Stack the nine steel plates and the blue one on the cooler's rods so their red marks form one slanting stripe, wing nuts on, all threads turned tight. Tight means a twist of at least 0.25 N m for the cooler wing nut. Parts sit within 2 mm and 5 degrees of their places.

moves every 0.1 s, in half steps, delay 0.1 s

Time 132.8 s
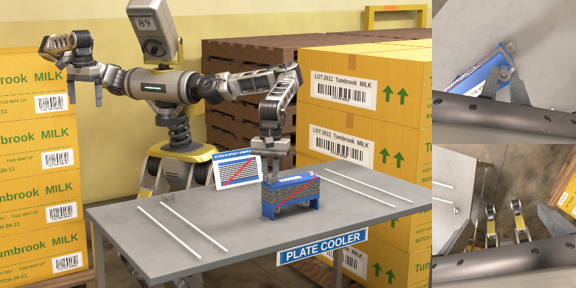C514 R388584718500600500415500552110e346541776 L538634654500600500415500553020e560564722

L500500500500602500500
L500500500500602500500
L500500500500604500500
L500500500500604500500
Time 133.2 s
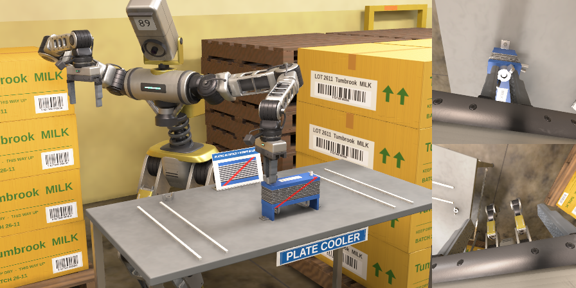C514 R388584718500600500415500552110e346541776 L538634654500600500478500597020e560565722

L500500500500602500500
L500500500500602500500
L500500500500602500500
L500500500500604500500
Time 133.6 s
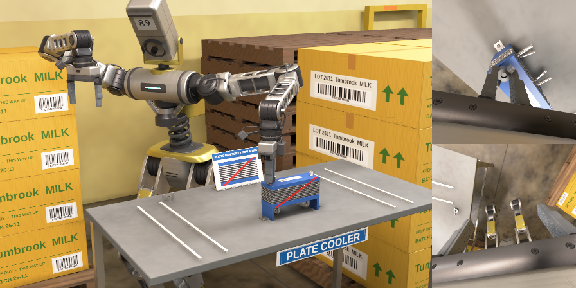C514 R388584718500600500415500552110e346541776 L538634654500600500553500585020e561565722

L500500500500604500500
L500500500500602500500
L500500500500602500500
L500500500500596500500
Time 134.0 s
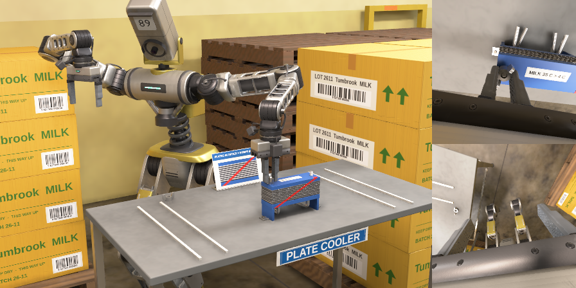C514 R388584718500600500415500552110e346541776 L538634654500600500597500523020e561566722

L500500500500560500500
L500500500500522500535
hold
hold
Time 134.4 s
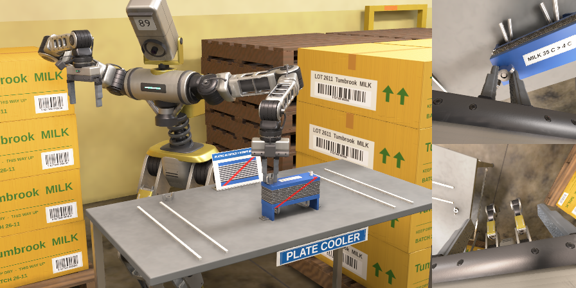C514 R388584718500600500415500552110e346541776 L538634654500600500599500486047e561566722

hold
L500500500500492500500
L500500500500454500500
L500500500500412500500
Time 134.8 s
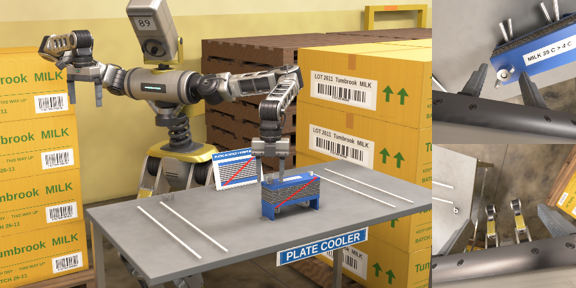C514 R388584718500600500415500552110e346541776 L538634654500600500600500493055e561566722

L500500500500394500500
L500500500500392500500
L500500500500392500500
L500500500500390500500
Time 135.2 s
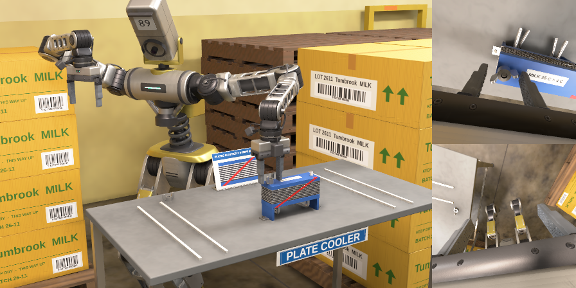C514 R388584718500600500415500552110e346541776 L538634654500600500575500566055e560565722

L500500500500390500500
L500500500500392500500
L500500500500392500500
L500500500500392500500
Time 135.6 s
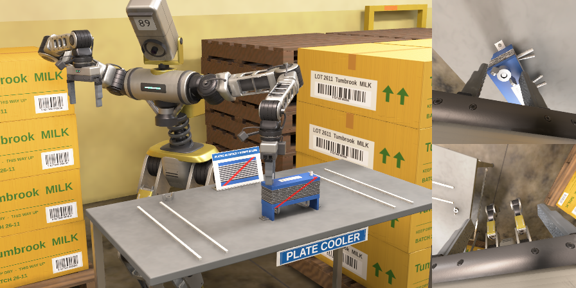C514 R388584718500600500415500552110e346541776 L538634654500600500502500600055e560564722

L500500500500392500500
L500500500500390500500
L500500500500390500500e503508501
L500500500500392500500
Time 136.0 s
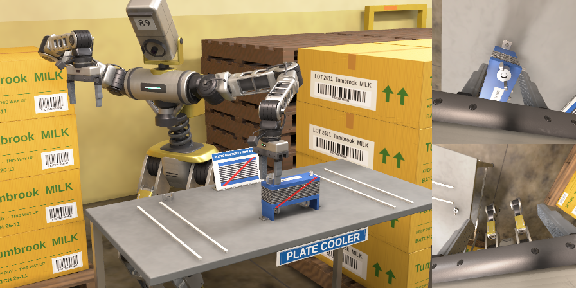C514 R388584718500600500415500552110e346541776 L538634654500600500427500569055e560564722

L500500500500392500500
L500500500500392500500
L500500500500392500500
L500500500500390500500
